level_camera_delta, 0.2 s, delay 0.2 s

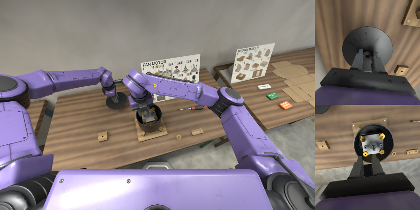R -68 485 269, 1 100 -1, 95 -1 31, 27. L -283 614 442, 0 100 1, 21 1 -98, 27. Base. Head 0 57. Camera 719, 0 84 54, 100 0 0

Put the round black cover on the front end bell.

R615524488500486501500 L543436436499432499473 B500500500 E500499
